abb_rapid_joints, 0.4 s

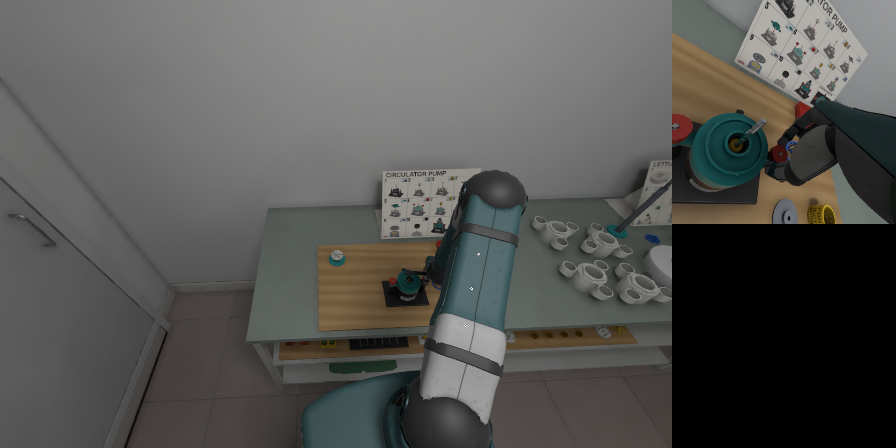R joints 32 57 114 -28 0, 500 -258 868, -1 0 -100, 85 -53 -1, 16, tips 15 24 124, 17 67 125, 7 44 70. Torso joints 787. Camera 19 158 1739, 67 -12 -73, -18 -98 0
MoveAbsJ [32.1,57.5,113.8,-27.9,-0.1], vmax, fine, tool0;
g_MoveTo 16.2;
Set_thumb [15.1,24.5,124.4];
Set_index [16.6,67.5,125.5];
Set_middle [6.7,43.8,70.2];
Set_torso [787.4];

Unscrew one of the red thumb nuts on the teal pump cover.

g_MoveTo 0.0;
Set_thumb [14.2,40.1,121.0];
Set_index [16.7,52.1,122.0];
Set_middle [6.7,43.8,70.3];
